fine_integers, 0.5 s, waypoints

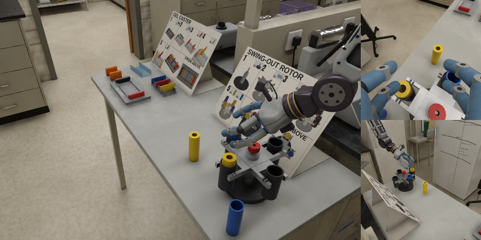R 752 -14 223, 72 -22 -65, -29 -96 1, 69, tips 18 -43 147, 18 42 147, -18 43 146, -18 -42 147. Base. Camera 792 602 680, 14 -80 -58, -99 -17 0
75202,-1354,22298,27169,-4015,12418,6902,1837,-4280,14665,1842,4222,14663,-1842,4251,14619,-1842,-4216,14675,0,0,0

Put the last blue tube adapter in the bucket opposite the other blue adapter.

74598,12794,17688,29276,1714,12354,6982,1838,-4315,14666,1842,4271,14661,-1842,4313,14618,-1842,-4266,14673,4,-7,-2
